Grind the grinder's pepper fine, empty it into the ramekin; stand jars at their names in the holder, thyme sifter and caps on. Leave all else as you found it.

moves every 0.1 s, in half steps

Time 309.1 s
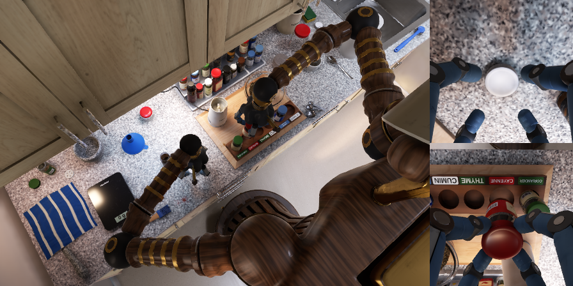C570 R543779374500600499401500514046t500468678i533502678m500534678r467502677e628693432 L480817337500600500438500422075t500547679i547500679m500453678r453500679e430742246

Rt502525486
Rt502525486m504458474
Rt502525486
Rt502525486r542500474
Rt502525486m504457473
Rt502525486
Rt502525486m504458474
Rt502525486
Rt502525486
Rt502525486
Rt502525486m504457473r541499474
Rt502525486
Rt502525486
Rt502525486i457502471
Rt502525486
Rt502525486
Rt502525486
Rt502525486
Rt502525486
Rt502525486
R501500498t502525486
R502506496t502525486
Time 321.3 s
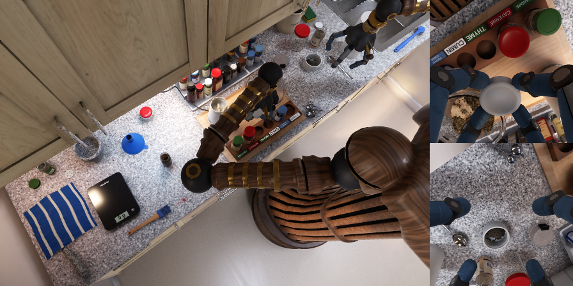C570 R646768454483598498424488564111t500435679i565500679m500565679r435500679e762690460 L547775387500600500437500422049t500533678i534500678m500464678r466500678e489717301

hold
hold
hold
hold
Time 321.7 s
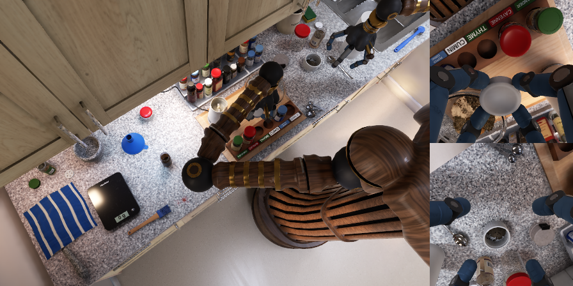C570 R646768454483598498424488564111t500435679i565500679m500565679r435500679e762690460 L547775387500600500437500422049t500533678i534500678m500464678r466500678e489717302

hold
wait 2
Lt500488495i481502492m501519492
hold
hold
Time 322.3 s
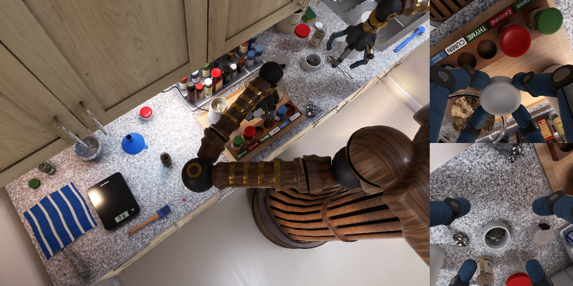C570 R646768454483598498424488564111t500435679i565500679m500565679r435500679e762690460 L547775387500600500437500422049t500533678i534500678m501464678r467500678e489717301

hold
hold
Li480500491m499519492
hold
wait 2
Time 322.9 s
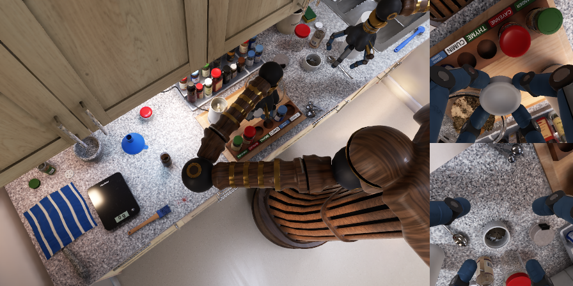C570 R646768454483598498424488564111t500435679i565500679m500565679r435500679e762690460 L547775387500600500437500422049t500533678i534500678m501464678r467500678e489717301

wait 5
R501498503502498501500t500497500i503500500m500504500r497500500
R504498510502496501500t500496500i504500500r496500500
R505502524502496501500i504500500
R507506535502496501500t500498500
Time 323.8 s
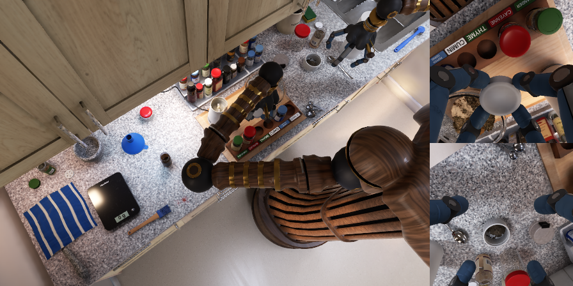C570 R647768456482598498423487562117t500432679i568500679m500568679r432500679e763690460 L547775387500600500437500422049t500533678i534500678m501464678r467500678e489717301

R511506541503502503500
R513502545504508506500
R515496546504514506500
R515496546505518504500
